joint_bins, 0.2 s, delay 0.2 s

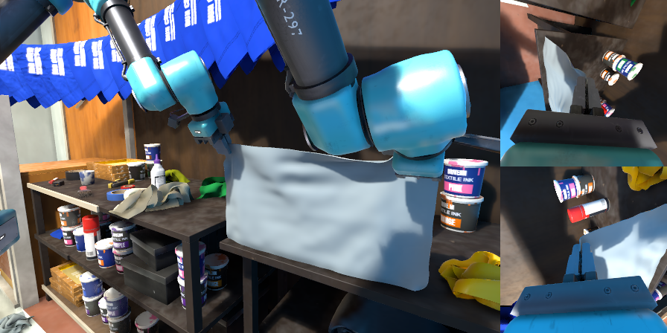R joints 6 48 94 -53 -28 -75, 844 -254 951, 81 45 -38, -33 -18 -93, 2. L joints -22 39 122 -90 48 40, 624 92 955, 48 35 -80, 68 43 59, 2. Camera 437 -517 999, 38 91 -14, 92 -39 -2

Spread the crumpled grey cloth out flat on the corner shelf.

128 128 128 128 128 129 0 128 128 127 131 128 125 0
